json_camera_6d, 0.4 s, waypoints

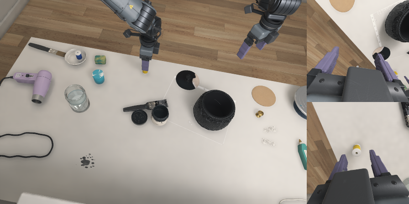R -30 -176 913, -8 48 87, -17 86 -48, 58. L 380 -203 807, -8 48 87, -86 42 -30, 94. Base. Camera 799, 8 -48 -88
{"right": {"position": [-0.030, -0.176, 0.913], "rotation": [0.983, 0.181, -0.015, -0.166, 0.859, -0.484], "gripper": 0.058}, "left": {"position": [0.380, -0.203, 0.807], "rotation": [0.510, 0.772, -0.379, -0.857, 0.417, -0.303], "gripper": 0.094}, "base": [0.000, 0.000, 0.000]}

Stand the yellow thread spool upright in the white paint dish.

{"right": {"position": [-0.037, -0.157, 0.959], "rotation": [0.983, 0.181, -0.014, -0.166, 0.859, -0.484], "gripper": 0.058}, "left": {"position": [0.380, -0.203, 0.806], "rotation": [0.510, 0.772, -0.379, -0.857, 0.417, -0.304], "gripper": 0.094}, "base": [0.000, 0.000, 0.000]}
